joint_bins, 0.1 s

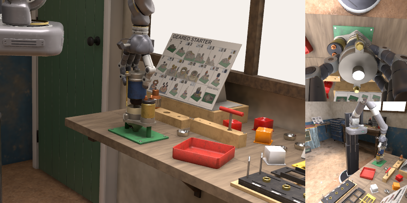R joints -4 41 35 120 -53 38 -61, 440 258 1009, 0 0 -100, -52 85 0, 67, tips 0 -44 175, 30 36 178, 0 46 178, -30 33 177. Torso joints 946. Base. Camera 200 -1597 1382, 15 96 -23, 99 -15 5

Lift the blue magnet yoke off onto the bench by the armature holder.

134 119 136 129 135 137 118 87 128 128 128 128 128 128 128 128 128 128 128 128 128 128 128 128
